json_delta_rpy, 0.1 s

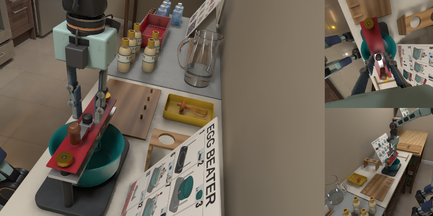R 501 -20 1017, 0 -1 -100, 100 -3 0, 35. Base. Camera 672 -449 1380, -3 81 -59, 98 15 15

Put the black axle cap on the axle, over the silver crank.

{"arm": {"position": {"x": -0.2, "y": -0.4, "z": -0.3}, "grip": 0.27}}
